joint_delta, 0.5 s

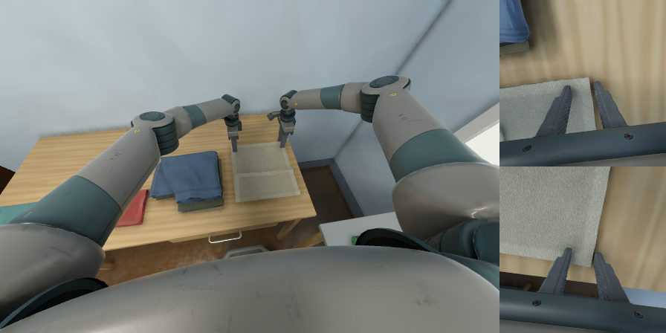R joints 80 29 -115 65 -84 61 -53, 699 -276 815, -4 0 -100, 100 -2 -4, 39. L joints 72 -2 -99 42 85 -73 -45, 710 -18 815, -4 0 -100, 100 -2 -4, 39. Torso joints 812. Base. Head -9 57. Camera 126 -12 1523, 53 -8 -84, -15 -99 0

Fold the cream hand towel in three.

R497502501504504503499490 L503502485506521503501489 B500500500
